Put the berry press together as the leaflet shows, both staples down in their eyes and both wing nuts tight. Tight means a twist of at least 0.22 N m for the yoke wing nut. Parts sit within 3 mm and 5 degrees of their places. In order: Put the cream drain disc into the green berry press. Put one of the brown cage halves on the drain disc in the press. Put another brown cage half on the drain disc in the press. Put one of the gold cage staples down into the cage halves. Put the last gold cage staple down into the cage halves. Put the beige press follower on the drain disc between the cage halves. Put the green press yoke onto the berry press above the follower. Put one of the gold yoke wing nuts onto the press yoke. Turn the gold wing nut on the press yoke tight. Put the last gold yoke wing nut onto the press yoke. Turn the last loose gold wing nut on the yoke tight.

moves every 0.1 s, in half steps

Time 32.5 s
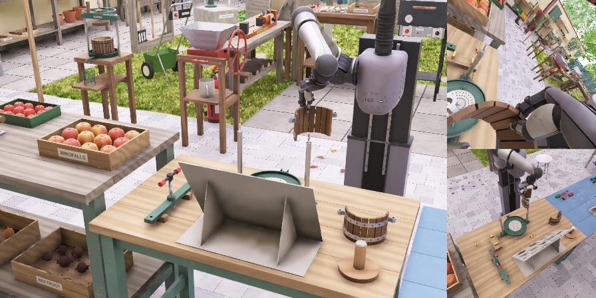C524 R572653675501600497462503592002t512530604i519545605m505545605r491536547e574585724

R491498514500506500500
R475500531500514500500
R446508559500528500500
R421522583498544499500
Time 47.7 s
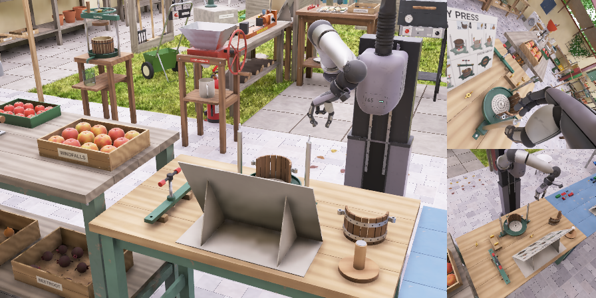C524 R581652639504600502410502543026t513520604i520558605m505558605r491534555e587594702

R568554383497412503500
R562574393496412502500
R559592401496412502500
R554610410497412500500
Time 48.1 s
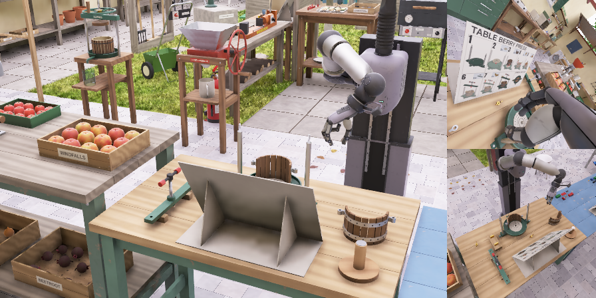C524 R591661622501600502400502498026t513520604i520558605m505558605r491534555e593601694

R550624417497412500500
R548634420496412499500
R545636423496412499500
R543636426496414499500
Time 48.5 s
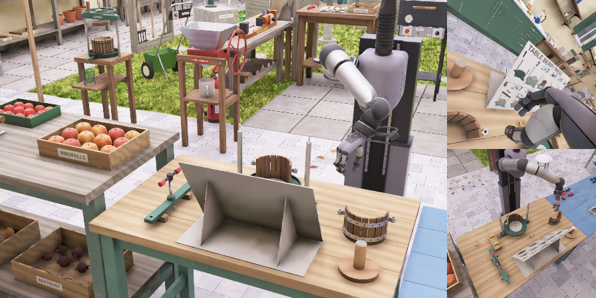C524 R597678611500600502409501460026t513520604i520558605m505558605r491534555e595611688

R542628431496420499500
R533608444496434499500
R526580459496450499500
R515550476
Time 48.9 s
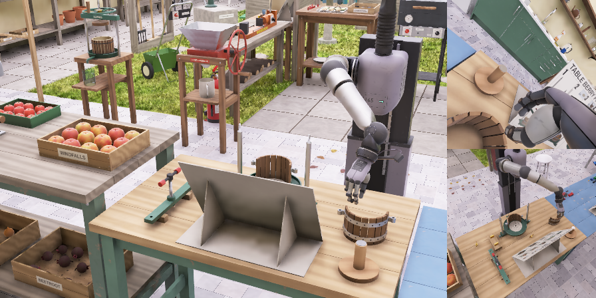C524 R604697600500600501434501425026t513520604i520558605m505558605r491534555e596624684

R506526489497484500500
hold
hold
hold
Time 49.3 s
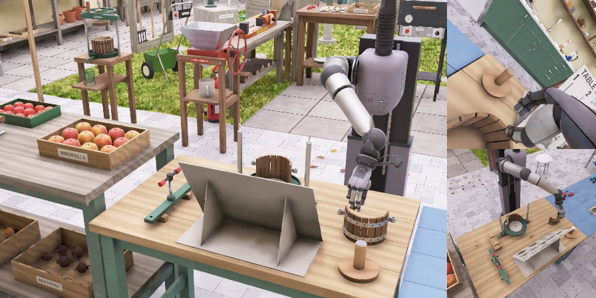C524 R604701598500600500439500421026t513520604i520558605m505558605r491534555e596626683

hold
R502506501
R503516503
R503536503
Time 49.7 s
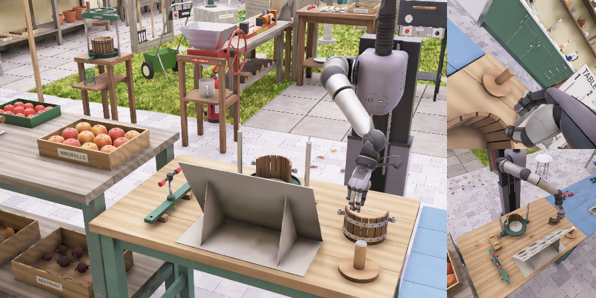C524 R604702598500600500439500420026t513520604i520558605m505558605r491534555e596627683

R503552503
R503562503
R503562503
R502552501
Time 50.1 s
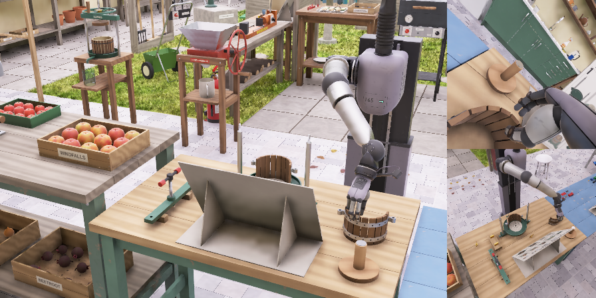C524 R605711599500600500439500420026t513520604i520558605m505558605r491534555e597632682

R502540501
hold
hold
hold
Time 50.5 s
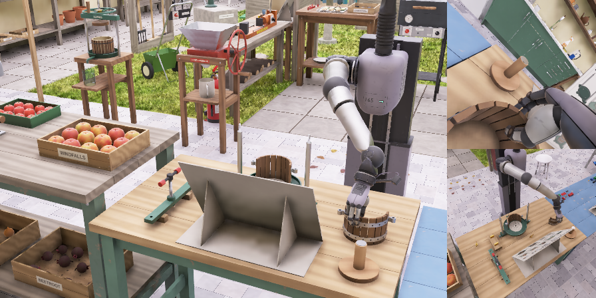C524 R605715599500600500439500420026t513520604i520558605m505558605r491534555e598636682

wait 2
Rt500504500i500496500m500496500
hold
Ri500496500m500496500
Rt500503500i500496500m500496500
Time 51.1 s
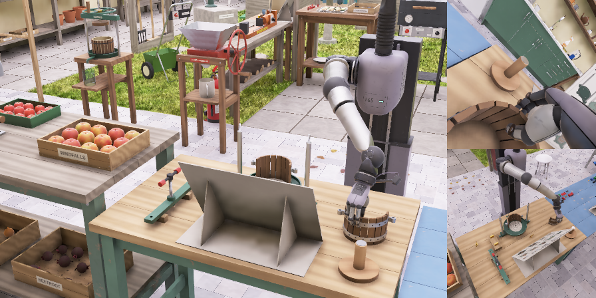C524 R605715599500600500439500420019t513523604i520555605m505555605r491534555e598636682

Rt500503500i500496500m500496500
Ri500496500m500496500
Rt500503500i500496500m500496500
Rt500503500i500496500m500496500
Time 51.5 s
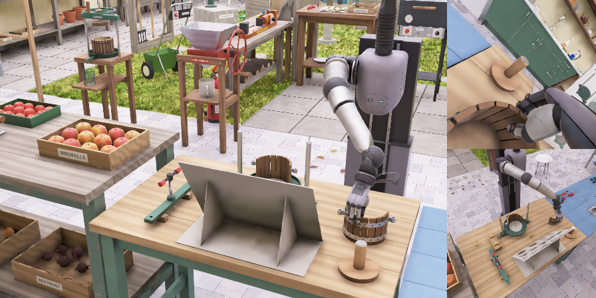C524 R605715599500600500439500420012t513526604i520550605m505550605r491534555e598636682

Rt500503500i500496500m500495500
Rt500503500i500495500m500501500
Rt499500500i499500500m500499500
Rt501513495i498494497m499493496r500500499
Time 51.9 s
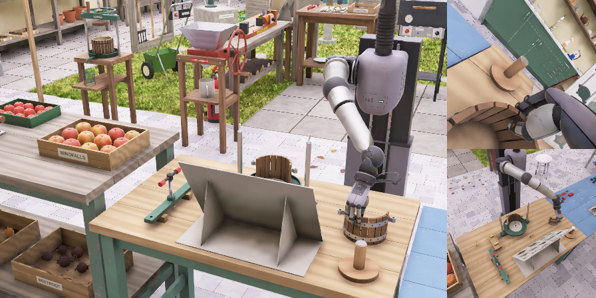C524 R605715599500600500439500421007t513528604i521547606m505548605r491534555e598636682

Rt503526488i497487494m499487493r500500498
Rt505533481i496483491m499484490r500500497
R500498503t505532482
Ri495483492m499484491r500500498
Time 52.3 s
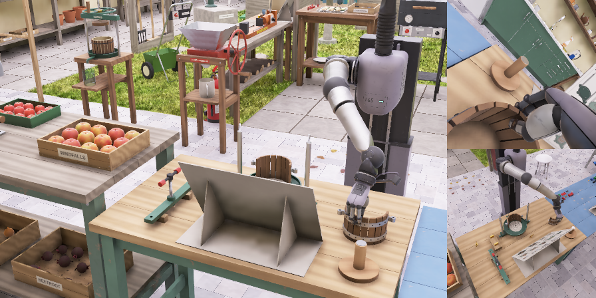C524 R605715599500600500439500421003t513530603i522545605m505546604r492534552e598636682

R500488503r500500498
R500472503r500500498
R492446509
R478422521i497482490r500501498
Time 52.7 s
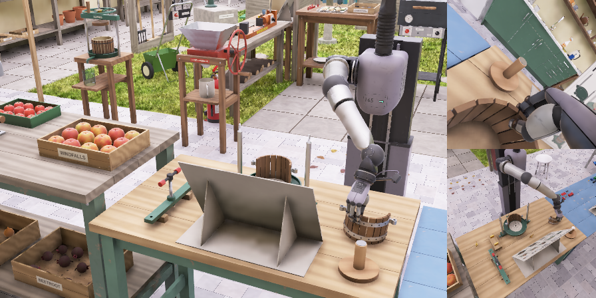C524 R604713599500600500439500420003t513530603i519547605m504545604r492534550e597634682

R453400542500502497500
R427390567500504497500
R406386583t503532482i496482491m500486492r500501498
R396384595500504497500
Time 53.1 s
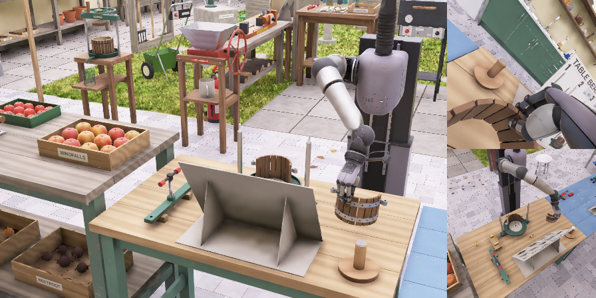C524 R595698606501600499438500421002t514530604i520546605m504545604r491535548e586618688

R390384599
R391384602501504496500
R388386602
R389386603501504496500
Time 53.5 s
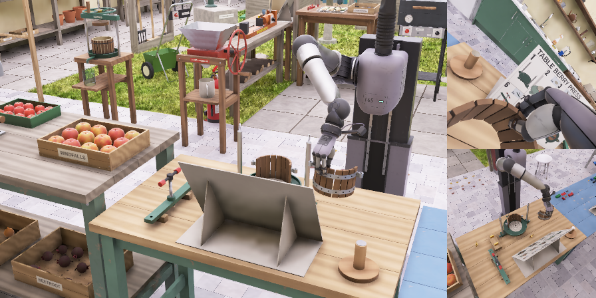C524 R580683619502600499437500422003t514530604i520546605m505545604r491535547e572604704

R388386602503504497500
R389386600503504497500
R389386600501504498500
R389386600500504497500
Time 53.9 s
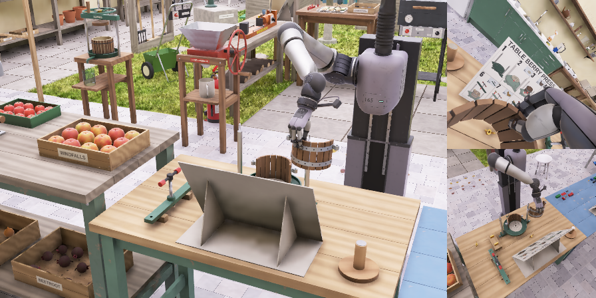C524 R561664635503600499435502424003t514530604i520546605m505545604r491535547e561597725

R388388602500504497500
R386392603501504496500
R389426600501506496500
R393480596501506496500
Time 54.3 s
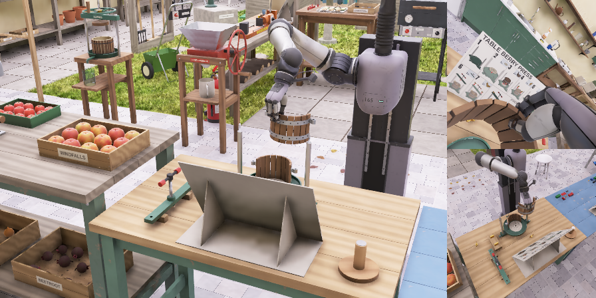C524 R544649650505600499434502425002t514530604i520546605m505545604r491535547e554599744

R412548578501506496500
R441610553
R470650527501506498500t502532482m499487492r500501500
R488674511
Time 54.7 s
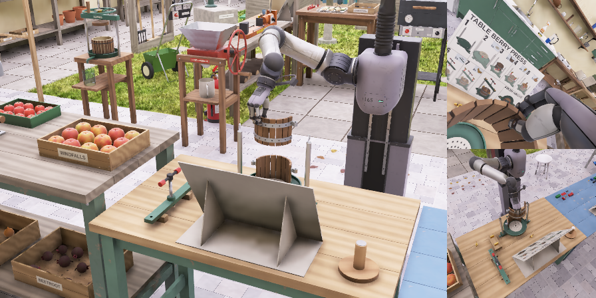C524 R532660660507600499432504427003t513530604i520546605m505545604r491536547e549607753

R499678504500504497500
R503676503500504497500
R503656503
R503622503500502497500
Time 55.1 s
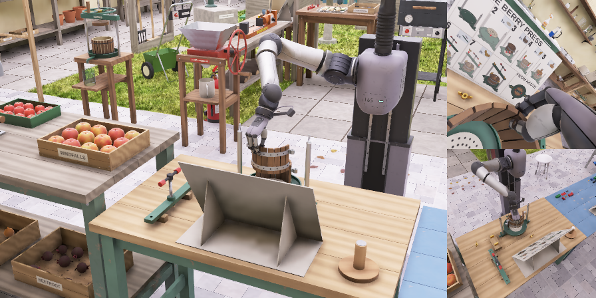C524 R532687660508600499430505429003t512530603i520545605m506546604r491536547e547613748

R504582501
R504544501
hold
hold
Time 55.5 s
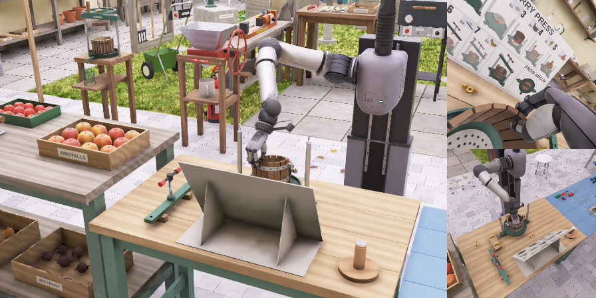C524 R532697660509600499430505429003t512530603i520545605m506546604r491536547e546616744

hold
hold
R503500503
R505504504500502500500
R506512508
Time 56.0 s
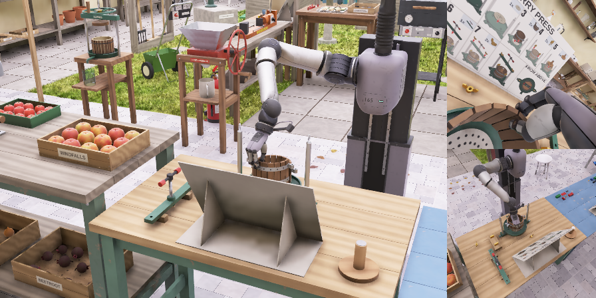C524 R532698661509600498430505429003t512530603i520545605m506546604r491536547e546616744

R508520512502502501500
R508522512
R508524512
R508522512
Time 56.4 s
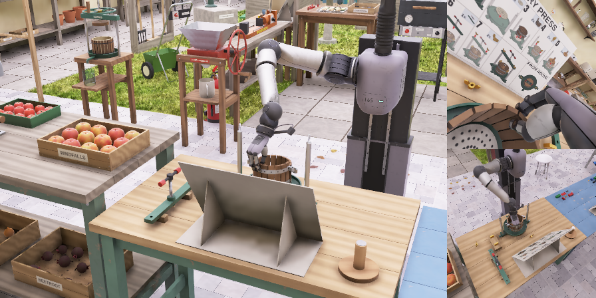C524 R533701662508600499429505430003t512530603i520545605m506546604r491536547e546617744

R508520509
R506516508
R505512504
R503510503
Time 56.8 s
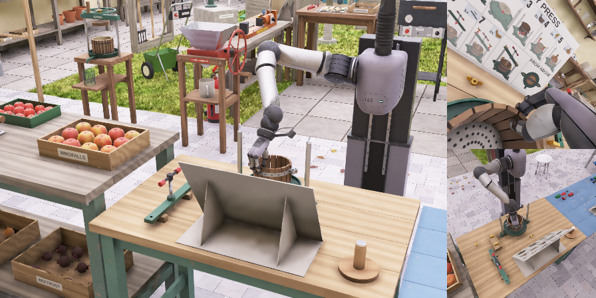C524 R533704663508600499429505430002t512530603i520545605m506546604r491536547e545619744

R503510503
R503510503
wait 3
R503508503
R502504501
R502500501
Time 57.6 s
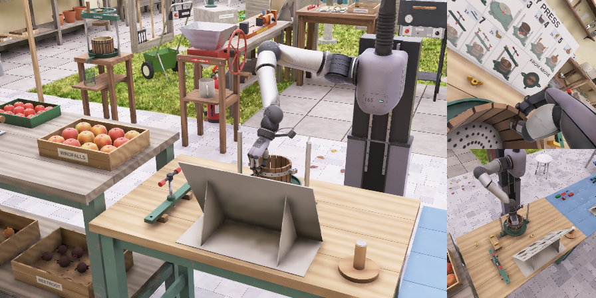C524 R534704663508600499429504430002t512530603i520545605m506546604r491536547e545619744

R502494501
R501488498t505532482i496483491m498486493
R500484497
R501482496
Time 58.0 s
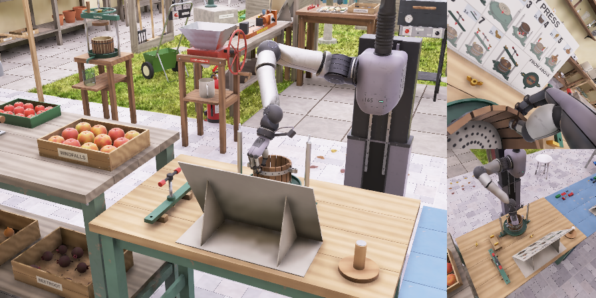C524 R533703663508600499429505430003t513530603i521545605m508546605r491536547e545618745

R501484496i495484492m496485492
hold
R501492498
hold
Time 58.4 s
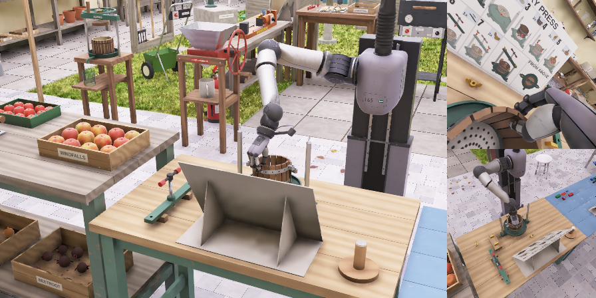C524 R533702663508600499429505430002t512530603i522544605m507546605r491536547e546618745

hold
Rt506533482i495485493m497484491
hold
R503498500500502500500i496484492
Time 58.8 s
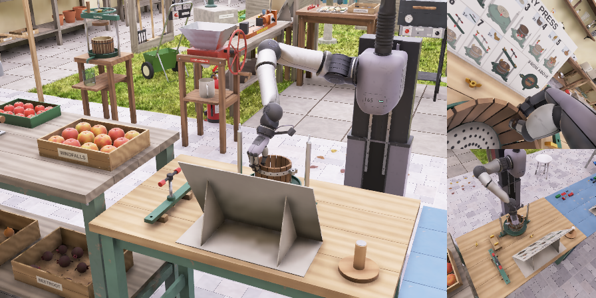C524 R533702663508600499429505430002t514531604i516547606m504545604r491536547e546617745

R501496498502504501500t505532482i498480490m500486493
R501494496503506503500
R499490492505512504500
R497486487506516505500t503532481i495482490m500487492
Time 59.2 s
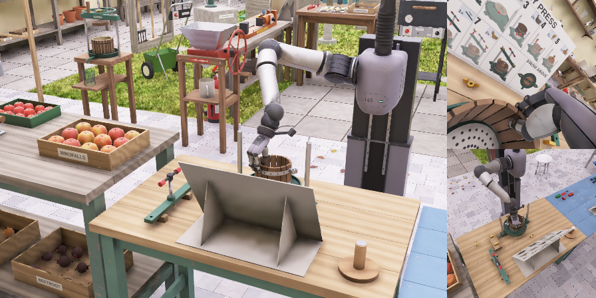C524 R533701662507600500426505433002t514530604i521546605m504545605r491536547e546617743

R497486487506516505500e505494475
R498488490505514504500
R499492494503510503500
Ri495484492m497485492
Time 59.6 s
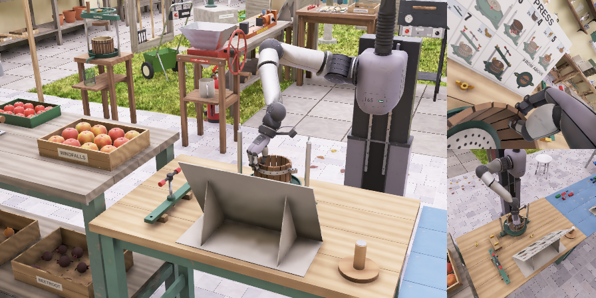C524 R532700661505600502422505438003t514530604i521545605m507545605r491536547e547616740

hold
hold
hold
hold
R503498503498498499500
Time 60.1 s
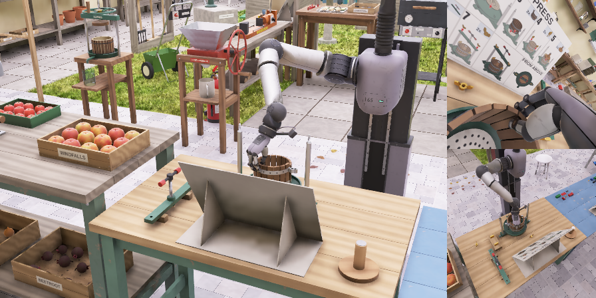C524 R532700660504600502421505439003t513530604i522545605m504546605r491536547e547616739

R505500504498494499500
R507502511497490500500
R507506514497486500500
R509510515497486500500
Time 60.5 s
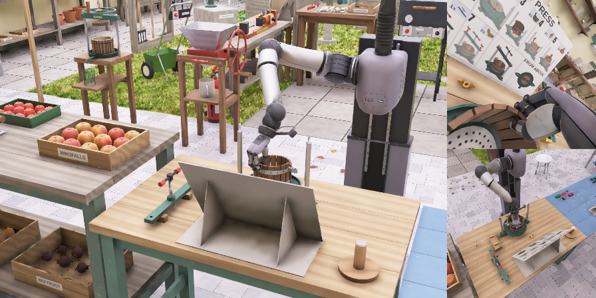C524 R532700661504600501424504436003t513530604i522545605m504546605r491536547e546617741

R510514513497488500500
R510516510
R508516509
R506514508
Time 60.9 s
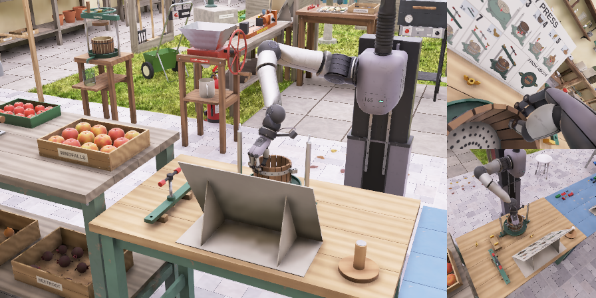C524 R533703663504600500427503432003t513530604i522545605m504546605r491536547e545618743

R505512507
R503510503
R503510503
hold
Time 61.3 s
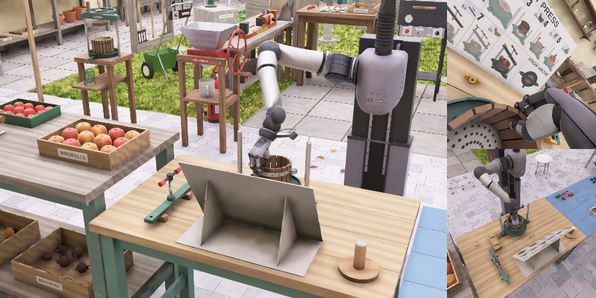C524 R534704664504600500427503432002t513530603i522545605m504546605r491536547e545619743

hold
Rt505532482i494483491m500485491
hold
hold
hold
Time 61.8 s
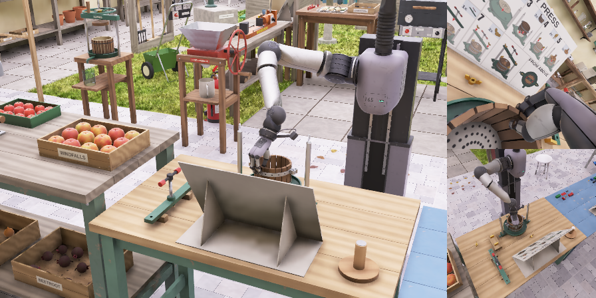C524 R534704663504600500427503431002t512530603i518545605m503546605r491536547e545619743

R500506503
R500504503
R500498503
R500492503
R500486500
R500482497
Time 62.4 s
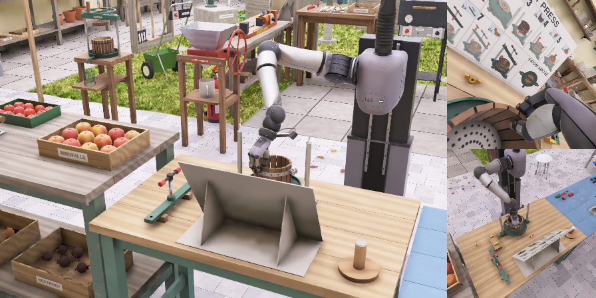C524 R533703664504600500427503432003t512530603i518546605m503546605r491536547e545618744

R501482496
R501484496
hold
hold
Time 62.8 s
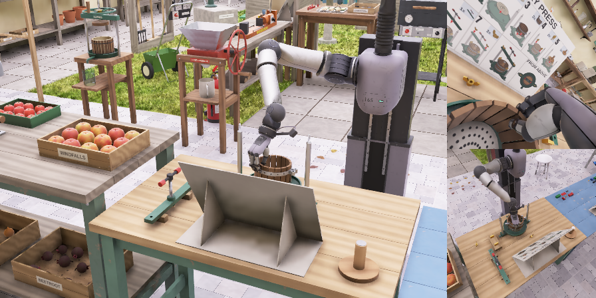C524 R533702663504600500427503432002t513530604i518546605m503545605r491536547e546617744

hold
hold
Rt503532482i497481490
hold
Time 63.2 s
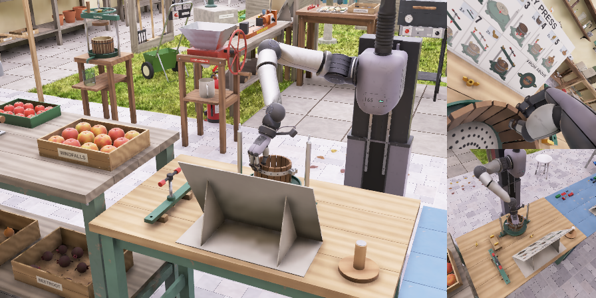C524 R533701663504600500427503432002t513530604i519546605m503545605r491536547e546617744

R503496500
hold
hold
R503500500498498499500
R504504501497496497500
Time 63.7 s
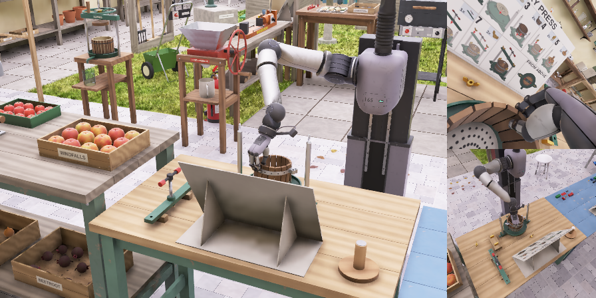C524 R533701663504600500427503432002t512530604i520545605m503545605r491536547e546617744

R503510503495492493500
R503514505494490492500
R503516505495490493500
R505514504497492495500
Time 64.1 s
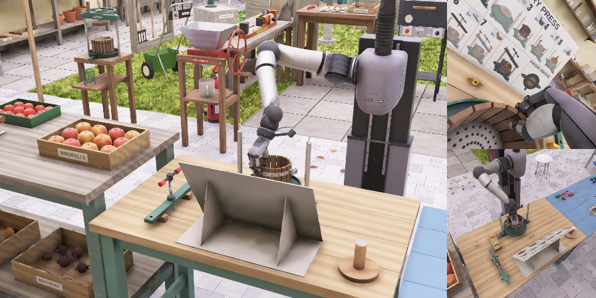C524 R534704663508600498431504428002t512530604i520545605m503545605r491536547e545619745

R504512501
R504510501
hold
R502510501
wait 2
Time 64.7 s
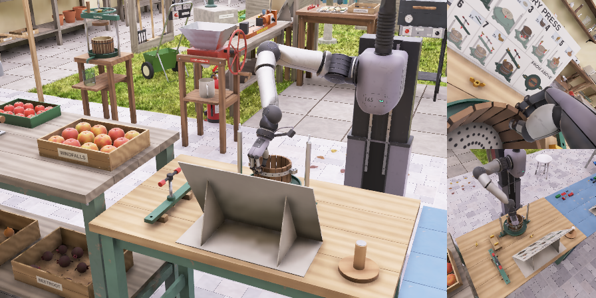C524 R534704663509600497432504427002t512530603i520545605m503545604r491536547e545619746

R502508501
R502504501
R502500501
R502494501
R501488498
R500484497
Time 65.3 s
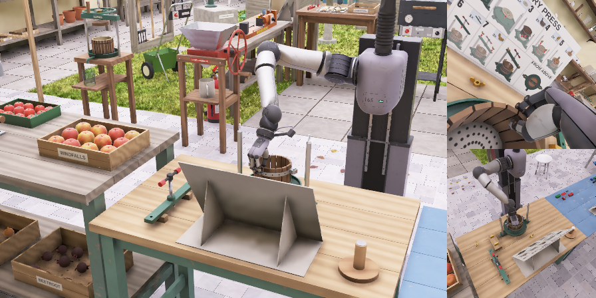C524 R534704663509600497432504427002t512530604i520545605m503545605r491536547e545619746

R499482494
R499484494
hold
hold
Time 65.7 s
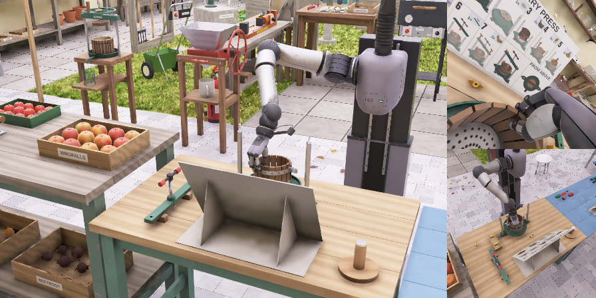C524 R533702663509600497432504427002t512530604i520545605m503545605r491536547e545618746

hold
hold
R503500503
R505502504
R505508507500502500500
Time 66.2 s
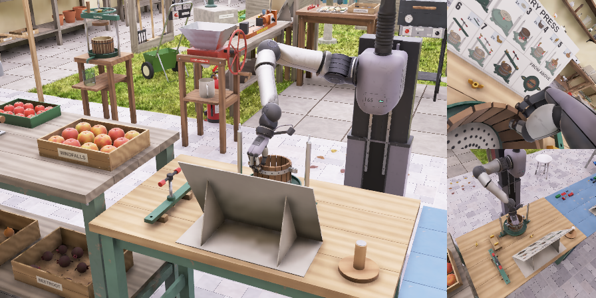C524 R533702663509600497432504427002t512530604i520545605m503545605r491536547e545618746

R504512508
R502514507
R502512504500502500500
R503510503
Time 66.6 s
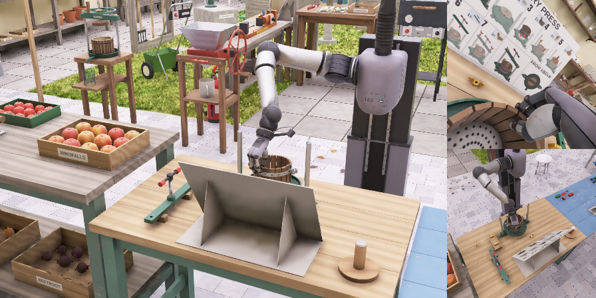C524 R534704663509600497431504428002t512530604i520545605m503545605r491536547e545619746

R503510503
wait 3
R502506501
R502504501
R502498501
R502492501
